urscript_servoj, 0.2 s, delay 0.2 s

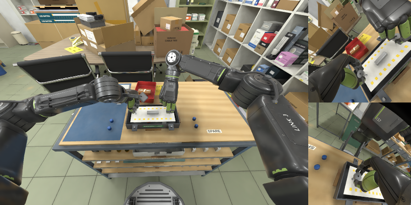R joints 90 18 -89 67 123 -107 -112, 453 -80 95, 0 0 -100, -97 23 0, 19, tips 15 28 124, 24 63 125, 6 61 125, -11 43 56, -22 42 51. L joints 78 42 -75 124 53 -85 65, 450 96 96, -1 -1 -100, -97 23 1, 19, tips 16 -29 124, 23 -62 125, 7 -64 125, -10 -42 56, -22 -42 51. Torso joints 379. Base. Head 0 46. Camera 104 1 498, 69 0 -72, 0 -100 0
servoj([1.5706, 0.3140, -1.5520, 1.1725, 2.1506, -1.8651, -1.9572]) # right
rq_move(205) # right
set_thumb([0.015, 0.028, 0.124]) # right
set_index([0.024, 0.063, 0.125]) # right
set_middle([0.006, 0.061, 0.125]) # right
set_ring([-0.011, 0.043, 0.056]) # right
set_little([-0.022, 0.042, 0.051]) # right
servoj([1.3549, 0.7306, -1.3012, 2.1663, 0.9221, -1.4902, 1.1401]) # left
rq_move(205) # left
set_thumb([0.016, -0.029, 0.124]) # left
set_index([0.023, -0.062, 0.125]) # left
set_middle([0.007, -0.064, 0.125]) # left
set_ring([-0.010, -0.042, 0.056]) # left
set_little([-0.022, -0.042, 0.051]) # left
set_torso([0.379])
set_base([0.000, 0.000, 0.0000])
set_head([-0.0017, 0.8034])

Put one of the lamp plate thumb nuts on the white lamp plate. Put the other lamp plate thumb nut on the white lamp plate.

servoj([1.5428, 0.3146, -1.5540, 1.1643, 2.1289, -1.8495, -1.9795]) # right
rq_move(243) # right
set_thumb([0.016, 0.045, 0.119]) # right
set_index([0.022, 0.054, 0.122]) # right
set_middle([0.006, 0.053, 0.122]) # right
set_little([-0.021, 0.041, 0.052]) # right
servoj([1.3235, 0.7180, -1.3213, 2.1625, 0.8749, -1.4809, 1.1614]) # left
rq_move(244) # left
set_thumb([0.017, -0.046, 0.119]) # left
set_index([0.023, -0.054, 0.123]) # left
set_middle([0.006, -0.055, 0.121]) # left
set_ring([-0.010, -0.043, 0.056]) # left
set_little([-0.021, -0.042, 0.051]) # left
